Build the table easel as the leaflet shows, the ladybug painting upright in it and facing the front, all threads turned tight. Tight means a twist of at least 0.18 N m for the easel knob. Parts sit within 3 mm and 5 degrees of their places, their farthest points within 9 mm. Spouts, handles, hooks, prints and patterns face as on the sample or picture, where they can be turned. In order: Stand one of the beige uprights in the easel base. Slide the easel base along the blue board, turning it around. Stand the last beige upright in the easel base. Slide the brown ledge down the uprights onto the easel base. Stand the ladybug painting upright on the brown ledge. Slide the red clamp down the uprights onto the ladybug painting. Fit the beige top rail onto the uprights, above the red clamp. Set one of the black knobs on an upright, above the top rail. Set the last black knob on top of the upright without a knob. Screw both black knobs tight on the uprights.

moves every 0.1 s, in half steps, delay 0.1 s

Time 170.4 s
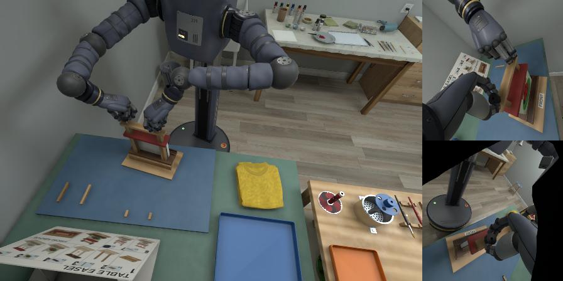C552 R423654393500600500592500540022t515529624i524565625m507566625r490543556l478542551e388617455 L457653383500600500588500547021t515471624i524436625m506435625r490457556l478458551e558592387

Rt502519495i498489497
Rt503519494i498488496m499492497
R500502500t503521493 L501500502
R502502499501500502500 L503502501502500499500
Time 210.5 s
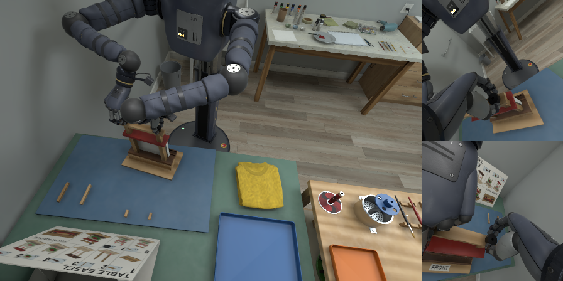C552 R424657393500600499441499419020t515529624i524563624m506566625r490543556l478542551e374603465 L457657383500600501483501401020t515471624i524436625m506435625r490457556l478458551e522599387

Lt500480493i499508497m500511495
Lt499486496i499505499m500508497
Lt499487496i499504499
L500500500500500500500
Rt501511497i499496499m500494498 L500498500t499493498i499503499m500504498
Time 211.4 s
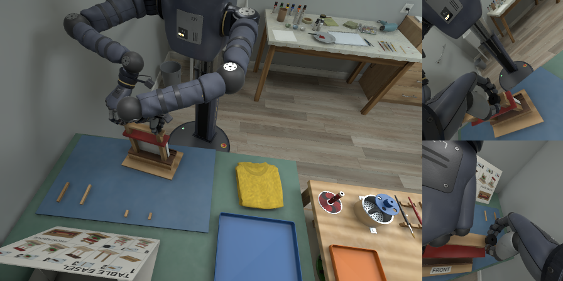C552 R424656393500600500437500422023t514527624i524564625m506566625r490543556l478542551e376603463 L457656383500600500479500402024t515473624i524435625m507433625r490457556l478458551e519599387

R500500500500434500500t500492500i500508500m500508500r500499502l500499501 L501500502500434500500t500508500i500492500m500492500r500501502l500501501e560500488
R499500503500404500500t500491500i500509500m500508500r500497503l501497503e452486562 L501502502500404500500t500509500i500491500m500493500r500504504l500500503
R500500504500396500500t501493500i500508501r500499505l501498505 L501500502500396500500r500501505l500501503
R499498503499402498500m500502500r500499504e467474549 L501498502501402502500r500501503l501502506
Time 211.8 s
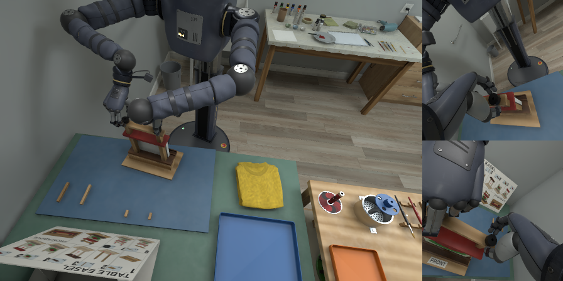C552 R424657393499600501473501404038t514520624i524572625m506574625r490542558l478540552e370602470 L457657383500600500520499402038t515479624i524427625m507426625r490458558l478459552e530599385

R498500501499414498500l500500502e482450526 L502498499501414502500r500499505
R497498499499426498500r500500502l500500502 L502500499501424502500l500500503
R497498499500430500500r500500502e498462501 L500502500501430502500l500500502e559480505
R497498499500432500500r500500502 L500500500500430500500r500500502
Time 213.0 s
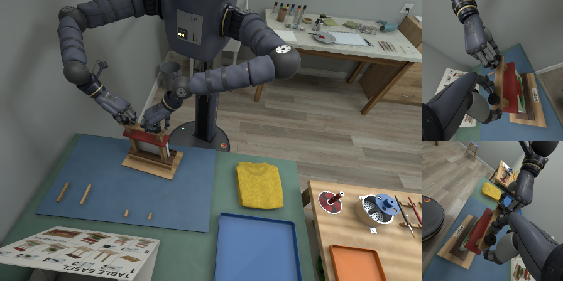C552 R423657393500600500597500478045t515517624i524576626m506576625r490540566l479539559e371600468 L457657384500600500597500525044t515483624i524424625m507424625r490460566l479461560e557585387

R500500500501416502500 L500498496498414501500
R500502500501404502500 L499500498498400501500
R500502500500394500500 L496500502500392500500
R498502501500394500500e588490432 L496500502500392500500
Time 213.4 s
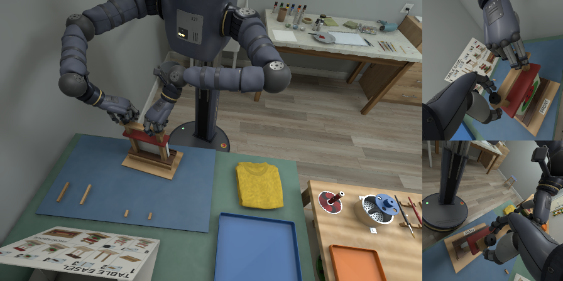C552 R423657393500600500588500547045t515517624i524576626m506576625r490540566l479539559e388602451 L457657383499600500556500583044t515483624i524424625m507424625r490460566l479461560e547597385

R500500500501424502500 L498500501499424498500
R500496500499466503500 L500500500499466498500
R498498501 L501500502
hold
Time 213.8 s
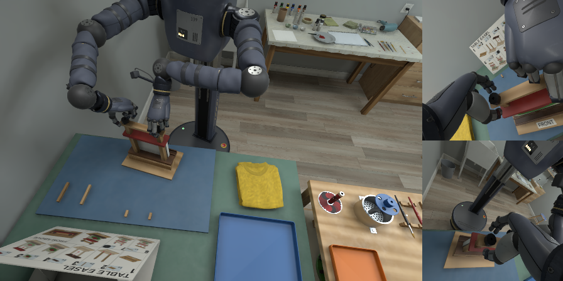C552 R423657393500600500559500581045t515517624i524576626m506576625r490540566l479539559e396600446 L457657383499600500514500599044t515483624i524424625m507424625r490460566l479461560e538599385

hold
hold
hold
R502500499
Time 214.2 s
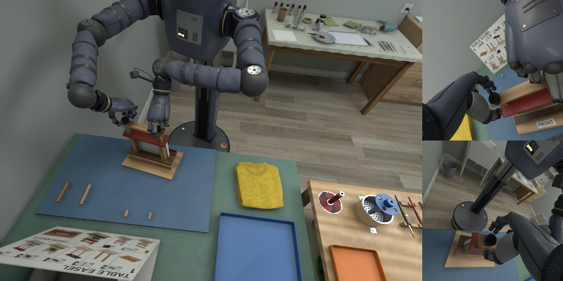C552 R423657393500600500559500581045t515517624i524576626m506576625r490540566l479539559e396600446 L457657384500600500514500599044t515483624i524424625m507424625r490460566l479461560e538599385

hold
hold
Rt500502500i500497500m500498500 Lt500498500i500501500m500502500
Rt500510500i500489500m500490500 Lt500490500i500510500m500510500
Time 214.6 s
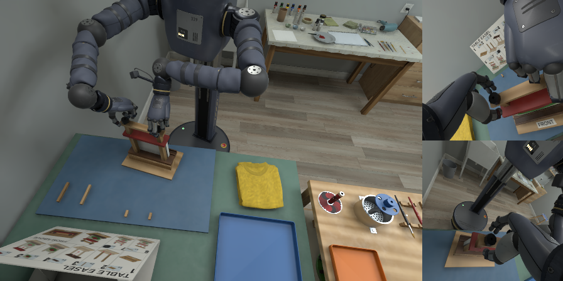C552 R423657393500600500559500581044t515517624i524576626m506576625r490540566l479539559e396600446 L457657384500600500514500599044t515483624i524424625m507424625r490460566l479461560e538599385

Rt500512500i500487500m500488500 Lt500488500i500512500m500512500
R500500500t500511500i500493499m500493500 Lt500489500i500511500m500507500
Rt500503500i500496499m500495500 Lt501494499i499503499m500503499l500499499
Rt500506498i499494498m500496498 Lt502482494i498507497m499509496r500500497l500500498
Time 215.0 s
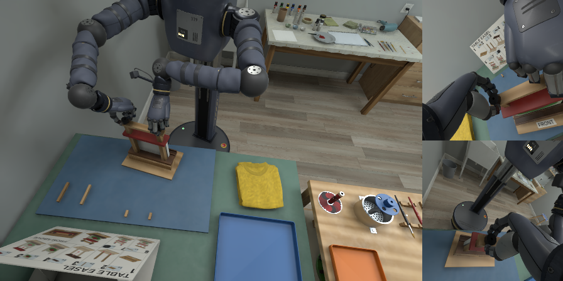C552 R423657393500600500559500581024t515527625i524566625m506566626r490540566l479539559e396600446 L457657384500600500514500599024t515473624i524435626m507433626r490460566l479461560e538599385

Rt502518494i498488497m500490496r500500498l500500498 Lt504469488i498514495m499516493l500500497
Rt503529489i498484495m499486494r500500497 Lt504466485i498517494m499518492r500500497l501500497
Rt503530489m499486494r500500497l501500497 Lt503466485i498518494m499519492r500500497
R501500502500532500500t503530489i498484495m499485494r500500497 L500498500500532500500m499519492r500500497l501499497
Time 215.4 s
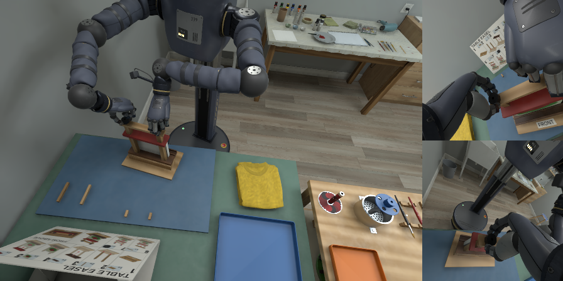C552 R423657393500600500559500581021t515528624i524563625m506564625r490540564l479539558e396600446 L457657383500600500514500599020t516470623i524435625m506434625r490460563l479461557e538599385

R501500502500574500500t503529489m500486494r500500497l501501497 L500500500500576500500t503469486r500500497e567482502
R498500501500600500500t503528489i497486495r500500497e416506563 L502500499500600500500t502471488i498515495m500517493r500500497l500500498
R499500503500606500500t504523492i497489496m499489495r500500497l500500498 L501500502500608500500t501474490i498513496m500515494r500499497l500500498
R499498503499600498500t503519494i498491497m499491496r500500497l500500498 L501500502501600502500t500477492i498512497m500514495l500500498e567482510
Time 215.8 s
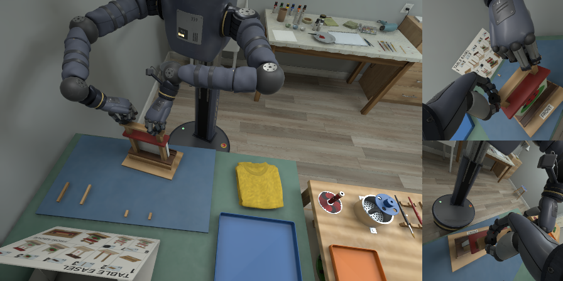C552 R423657393499600500592501538020t514528624i524562625m507564625r490540560l479540554e386601453 L457657383501600500564500577020t516470624i524436625m506435625r490460559l479460554e549596385

R498498501499586498500t503515496i499493498m499493498l500500498 L502500499501586502500t500479493i498510497m499513495r500499498l500499498
R498500501499578498500t503513497i499493498m500494498r500501498l500501498e450486559 L502500499501578502500t500481493i498509497m500512495e520478507
R500500500497574499500t503512497i499494498 L502500499500572500500t499483494i498508497m500510496r499499499l500499499
R500500500498570501500t503511497m500494498l500501499 L501500497500570500500t499483495i499507498l500499499
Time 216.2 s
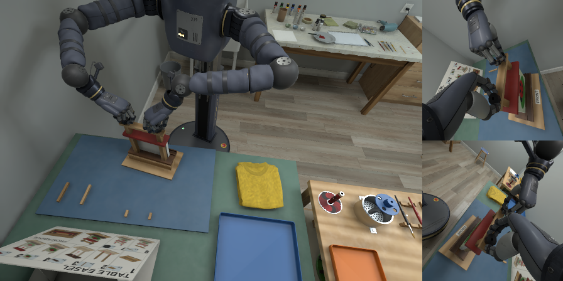C552 R423657393500600501597500476022t514527624i524563625m506565625r491540558l479540552e372600467 L457657383500600500597500524020t516471624i524436625m506435625r490459557l479460552e559592387

R500498500500570500500t503513497r499501499l500501499e475460534 L499500498500570500500t499482495i499508498r499499499
R498500501500568500500t503515496i498492498m500492497 L499500498501570502500t500479493i499510497m499512495r500498499e484520495
R499500503500566500500t503518494i498491497m500491496r499501499 L500500500501568502500
R501498502500564500500i498490497r500502499l500501500 L501498502501566502500i498509497
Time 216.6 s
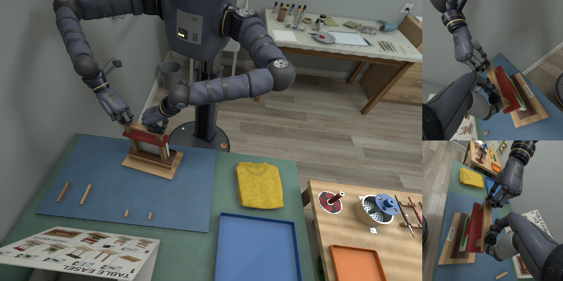C552 R423657393499600500574501432022t515527624i524563625m506564625r490541557l478541551e367593475 L457657383500600500597500474021t515471624i524436625m506435625r490457556l478459551e557594387

R501500502500564500500 L501498502500564500500
R501500502500564500500t503521494i498489497m499490497e497496504 L500500500498566501500e453514493
R501498502500564500500t503522493m499490496e496536502 L500500500498566501500
R500498500500570500500t503523493e499558494 L498498501500568500500t499478493i499510497
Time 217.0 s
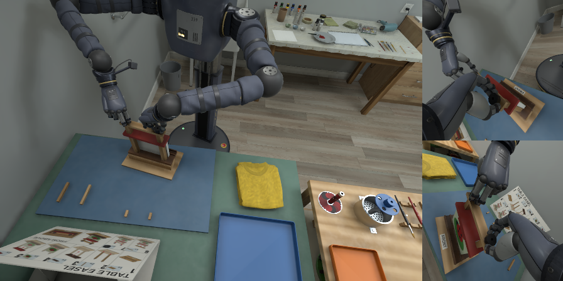C552 R423657394500600501535501406021t515528624i524563625m506564625r490543556l478542551e366587476 L457657383500600500574500432020t515471624i523436625m505435625r490457556l478459551e549599385

R499500498500584500500t503520494 L497500499499584498500
R499498498498600501500t502518495i498490497m500491497 L499500498498600501500e403498502
R502498499498608501500t502516495i499491497m500492497 L500500500500606500500t500479493i498509497
R502498499498602501500t502515496i499492498m500493498 L500498500499600498500
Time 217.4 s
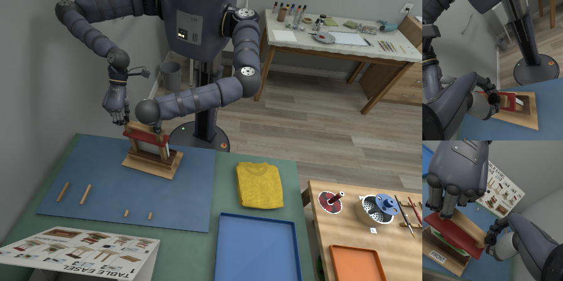C552 R423657393500600500472500404021t515527624i524563626m506564625r490543556l478542551e368595472 L457657383499600500518500402020t514471624i524436625m506435625r490457556l478459551e533600385

R502498499501566502500t502514497i499493498 L500498500499564498500t500480493
R501498502t502513497m500494498 L500498500499526498500
hold
Rt502512497i499494498 L501498502498500501500
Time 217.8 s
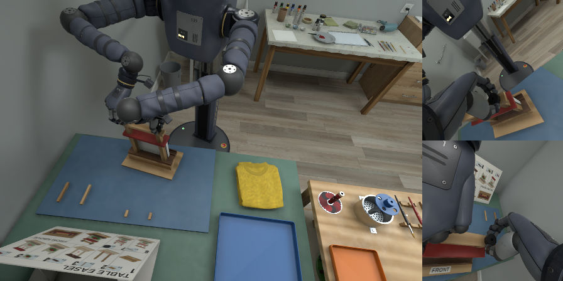C552 R423657393500600500437500422022t515527624i524563626m506564626r490543556l478542551e375598463 L457657383500600501479501402020t514471624i523436625m505435625r490457556l478459551e519600387

Rt502511497i499495498m500495497
Rt502510498m499495498
hold
Rt503514496i498493498m499493497
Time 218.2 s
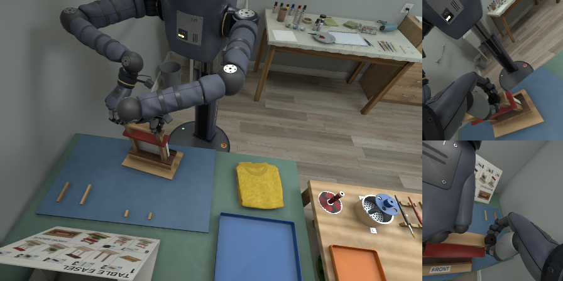C552 R423657393500600500438500422022t515527624i524563625m506565625r490543556l478542551e375598462 L457657383500600500480500402020t514471624i523436625m505435625r490457556l478459551e520600387

Rt503517495i498492498m500492497
R501496502
Rt503518495i498489498m500491497
Ri498489497
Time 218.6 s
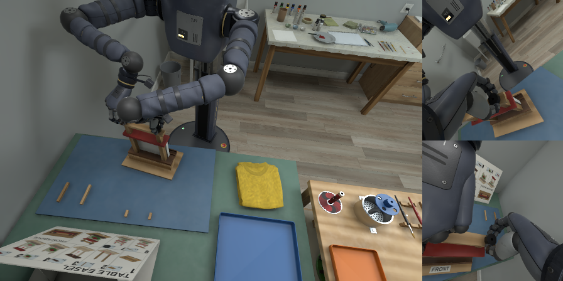C552 R423656393500600500438500422021t515528624i524563626m506564625r490543556l478542551e375598462 L457657383500600500480500402020t514471624i523436625m505435625r490457556l478459551e520600387

Rt502517495i499490497
Rt502515496i499491497m500492497
Rt501508499i499496499m500496499 Lt499489497i500504499m500506498
Rt500501500i499500500m500501500 Lt500499500i500501500m500501500
R501496502t500499500i499502500m500502500 Lt500501500i500498500m500499500
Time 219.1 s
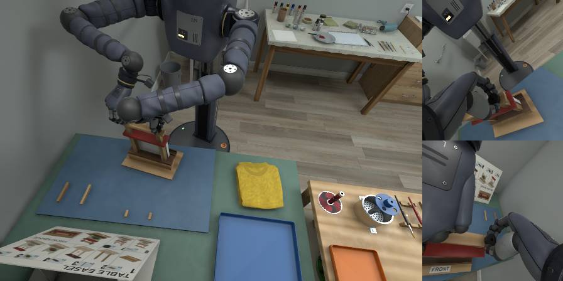C552 R423656393500600500438500422022t515527624i524562626m506564625r490543556l478542551e375598462 L457657383500600500480500402021t514471624i523436625m505435625r490457556l478459551e520600387

Rt500498500i500503500m500503500 L500498500t500502500i500497500m500497500
R498498501500478500500t500497500i500504500m500503500 L500498500500476500500t500503500i500496500m500496500e523494497
R498500501500434500500t500493500i500510500m500507500r500499502l500499501 L500500500500434500500t500508500i500492500m500492500r500501502l500501501
R499502503500404500500t500492500i500511500m500509500r500497503l501498505 L503500501500404500500t500509500i500491500m500492500r500502505l500502505
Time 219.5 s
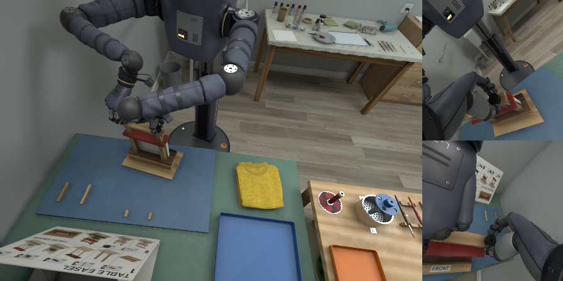C552 R423656393500600500442500418027t515525625i524566626m506567626r490543556l478542551e374597464 L456656383499600500486500401027t514474624i524433625m505432626r490457556l478459551e521600387

R502502504500396500500i500508499r500498506l500499503e458490561 L503500501500394500500m501494500r500501504e604504492
R501500502500402500500r500499504l501498505e468474547 L503498501500402500500t501503500r500502506
R500500500499416498500t500499500l500499504 L501500502501416502500r500501505l501500502
R498500501501428497500r500500502e495454512 L500502500501426502500e568488504
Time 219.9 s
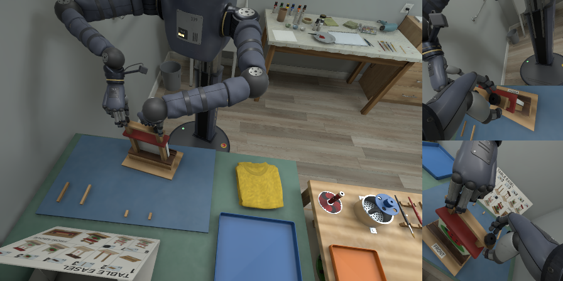C552 R423656394499600501510501400044t515517625i524576625m506576626r490540561l478540555e366594475 L457656383500600499554499416043t514482624i524424625m506424626r490459561l478461555e540600385

R498500501501434497500r500500502l500500502 L500500500501432502500r500500502l501500502
R496496497499434498500r500500502 L500498500501432502500r500500502l500500502
R500500500500432500500r500500502l501500501 L501500502500432500500e541464505
R500500500500432500500r500500502 L500500500500432500500l500500502e531448506
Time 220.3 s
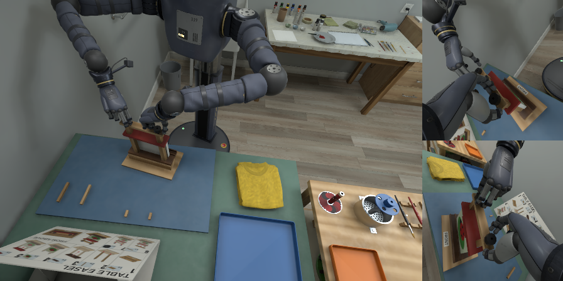C552 R423656394500600501562501422045t515517625i524577625m506576626r490540564l478539559e366591476 L457657383500600500592500461044t515483624i524424625m506424626r490459566l479461558e555595386

R500500500499434498500r500500502 L500500500500434500500
R500502500499436498500 L499502503500436500500
R500500500500436500500 L499500503502436499500e504480503
R500500500500432500500 L499500503503432501500e507520501
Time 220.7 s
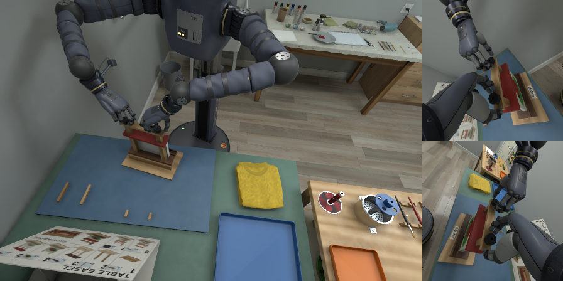C552 R423656394500600500589500454045t515517625i524577625m506576626r490540566l479539559e368597473 L457657383500600499600500502044t515483624i524424625m506424626r490459566l479461559e557587387

R500500500500428500500e537512451 L500500500500426500500e504554495
R502500499498424501500 L501498497498422501500
R502500499498412501500 L499498498498410501500
R500502500501400502500e577498424 L497500499500398500500
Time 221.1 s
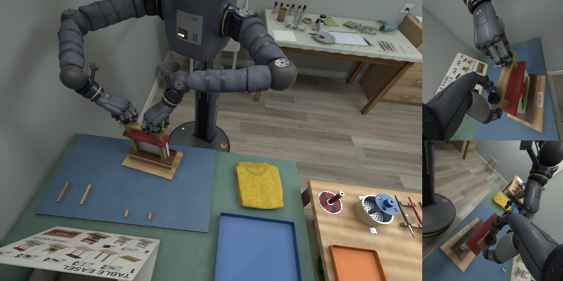C552 R423656394500600500600500505045t515517625i524577625m506576626r490540566l479539559e375601463 L457657383500600500586500552044t515483624i524424625m506424626r490459566l479461559e557594387

R498502501501394502500 L496502500500392500500
R498500501501396502500 L497500499500394500500
R500500500501428502500 L500500500499426498500
R500498500501470502500 L501500502499468498500
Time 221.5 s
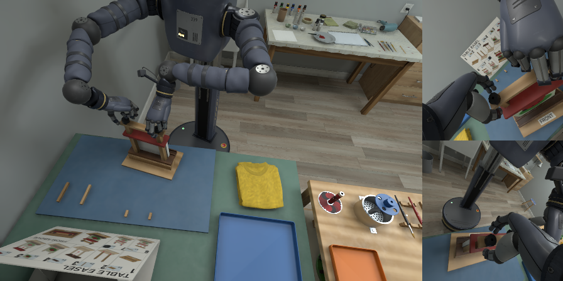C552 R423657394501600500570500572045t515517625i524577625m506576626r490540566l479539559e392601448 L456657383499600500526500596044t515483624i524424625m506424626r490459566l479461559e541598385

L501500502
hold
hold
hold
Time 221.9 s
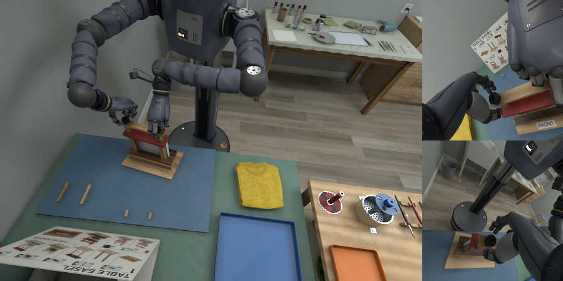C552 R423656394500600500560500580045t515517625i524577625m506576626r490540566l479539559e395600446 L456657383499600500513500599044t515483624i524424625m506424626r490459566l479461559e537599385

R499502498
R499502498
hold
hold
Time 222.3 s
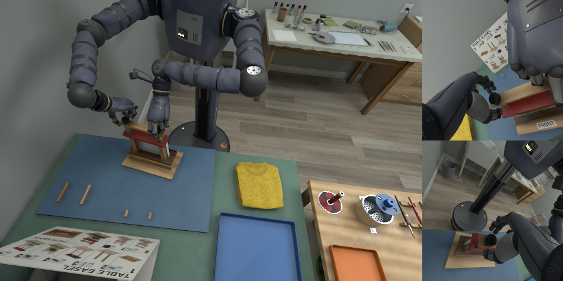C552 R423657394500600500560500580045t515517625i524577625m506576626r490540566l479539559e395600446 L457657383500600500513500599044t515483624i524424625m506424626r490459566l479461559e537599385

Rt500508499i500494500m500492499 Lt500493500i500506500m500507499
Rt500513499i500488500m500487499 Lt500488500i500511500m500513499
Rt500512500m500488500 Lt500489500i500511500m500512500
Rt500505499i500498499m500498499 Lt500494499i500502500m500502499r500500499
Rt502517495i499494498m500493497r500500498l500500498 Lt501482495i499507498m499507497r500500497l500500498
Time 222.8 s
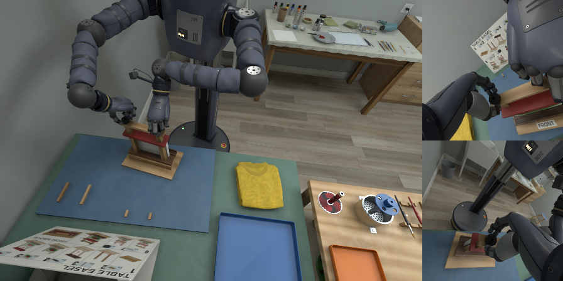C552 R423657394500600500560500580025t515527624i524567625m506566625r490540566l479539559e395600446 L456657383500600500513500599025t515474624i524433625m506434625r490459566l479461559e537599385

Rt503530488i498488496m499486493r500500497 Lt503469487i498513495m499514493
R500500500500516500500t504533485i498484495m499482492l501500497e487494509 L500500500500516500500t504466485i498518494m499518492r500500497l501500497
R500500500498556501500t503531487i498484495m499481492r500500497 L500500500500558500500t504467485i498519494m500519492r500500497e553488501
R500500500498592501500t502527489i498486496m499482493r500500497l501501498 L501498502500594500500r500500497l501499498
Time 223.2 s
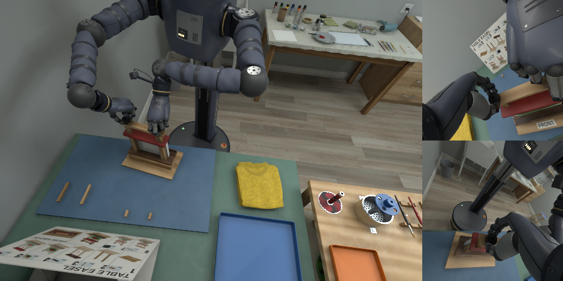C552 R423657393500600500563500577020t516531623i523565624m506566625r490540563l479539557e394600447 L456657383500600500517500599020t516469623i524434625m506434624r490459563l479461557e538599385

R503500501500606500500t501523491i499489497m499485494l500500498 L502500504500608500500t503468486i497518494r500500497l501499498
R503500501499602498500t502526490r500500497l500500498e421502572 L499500503500604500500t502470488i496515495m499517493r500500497l500500498e574480510
R500500500499590498500t501521493i499492498m500488496l500500498 L500500500501592502500t502473489i497513496m498515494l500500498
R500500500499580498500t500518494i499494498m500490496r500501497l500501498 L500500500501580502500t502476491i497512497m498513496r500499497l500500498
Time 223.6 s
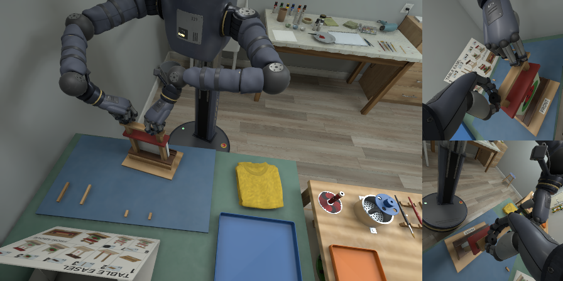C552 R423657393499600500598501518020t516530624i524563624m505565625r490540560l479540555e378601460 L457657383501600500578499563020t516470624i524435625m507434624r490459560l479460555e555595386

R499500498499574498500t500516495i499495499l500501498 L500500500500574500500t501478492i498511497l500499498
R502500499500570500500m500490496l500501498e466478546 L499500498500572500500t501482494i498510497m500511496l500499498e497484499
R502500499500568500500t501515496m500491497r499501499e472460537 L499500498500570500500t500485495i499508497m501509496r499499499
R500500500500566500500i499495499r499501499l500501499 L500500500500568500500t500484495r499499499l500499499e486510496
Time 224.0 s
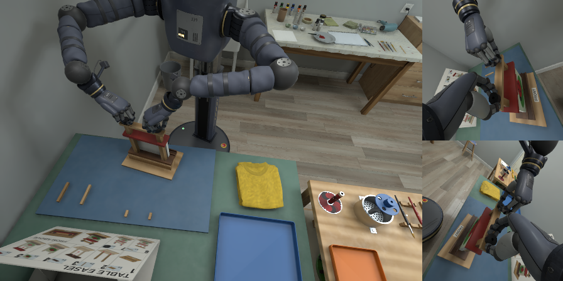C552 R423657393499600500593501463021t515529624i524564625m506566625r490541557l479541552e369598471 L457657383501600500599499511021t516470624i523435625m505435625r490459557l479459552e559592387

R499500498500564500500 L501500502501566502500t500483495
R500500500500564500500 L501500502501564502500t499485495i499507498m500507497r500499499
R501500502500562500500r500502499 L501500502501564502500t499482494i499508498m499509497e465524494
R501500502500562500500e503476501 L498498501498564501500t500480494i499509498
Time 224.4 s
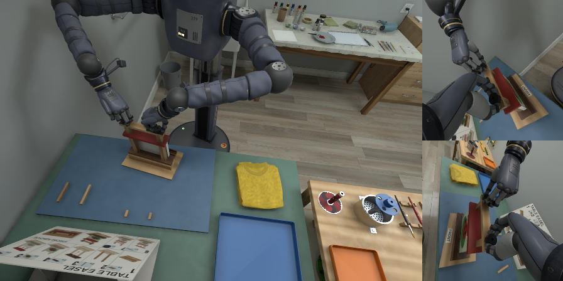C552 R423657393499600500565501424021t515529624i523564625m506566625r490542557l478542551e366588476 L457657383500600500593500464021t516471624i523435625m506435625r490458556l478458551e555596386

R502502499500564500500e498514501 L498498501498566501500t500479493i499510497m500511496
R499500498500566500500e496546500 L498498501500566500500
R499500498500574500500t501518494i499494498m500489496e504560486 L500500500500574500500t500479493
R499500498500592500500t501520493i499493497m500488495 L500500500497590499500t500478492i498510497
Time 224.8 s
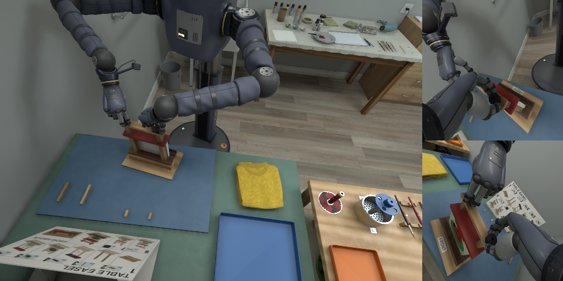C552 R424657393500600501525501403021t515529624i523564625m506566625r490543556l478542551e366589476 L457657383500600500566501425021t516471624i524435625m506435625r490457556l478458551e545600385

R502500499498604501500t502521493i499492497 L500500500497604499500t500476492i498511497m499512495e398502505
R501500497498608501500t502522492m500487494 L500500500500608500500t501474490i498512496m499513494
R502498499500588500500t503524491i499491497m499486494 L500500500500588500500t501473490m499514494
R502498499501548502500t503525491 L500498500499548498500t500475490m500513494e455490508
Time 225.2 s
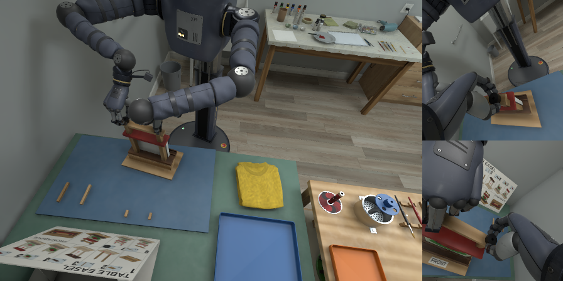C552 R424657393501600500448500415020t514530624i523563624m507566625r490543556l478542551e374597464 L457657383499600501492501400021t516471624i524435625m506435625r490457556l478458551e521601387

Rt502522492i499492497 Lt500476491m500513495
R501498502t502516495i499495499m500489496 L501498502
Rt502515495m500490496 Lt500477492i498511497m499512495
Lt500478492i498510497
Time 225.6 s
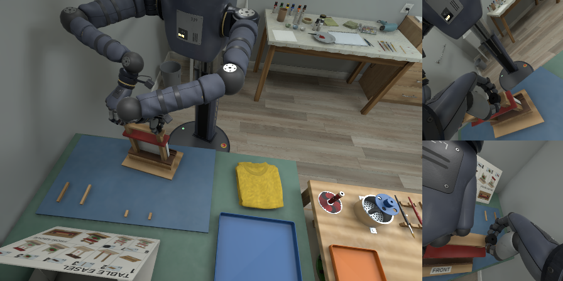C552 R424657393500600500437500422020t515530624i524563624m506566625r490543556l478542551e376597462 L457657383500600500479500402021t515471624i524435625m506435625r490457556l478458551e519600387

Lm500511495
R501498502 Lt500479493
Lt500480493
hold
Rt501517495i499494498m500489496 Lt499486496i499507498m500508497
Li499506498
Rt501513496i499495498m500491497 Lt499489497i499505499m500506498
Rt500505499i500498500m500497499 Lt500495499i500502500m500502500
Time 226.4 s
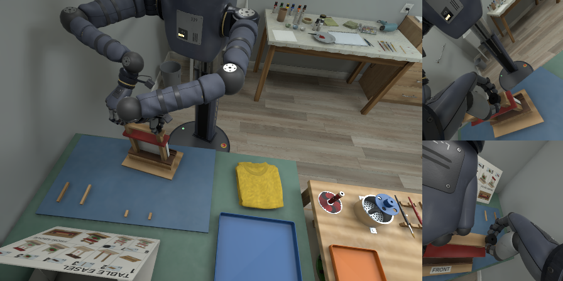C552 R424657393500600500437500422021t515529624i523564624m506566625r490543556l478542551e376597462 L457657383500600500480500402022t515472624i524435625m507434625r490457556l478458551e519600387

R501496502t500499500i500501500m500501500 Lt500500499i500499500m500499500
Rt500498500i500502500m500502500 L500498500t500501500i500498500m500498500
R501498502500496500500t500497500i500504500m500503500 L500498500500496500500t500502500i500497500m500497500
R498500501500460500500t500497500i500504500m500504500e475490529 L501498502500460500500t500503500i500496500m500496500
R498500501500420500500t500491500i500509501m500508500r500500503l500500502 L501500502500420500500t500510500i500491500m500491500r500502503l500500502
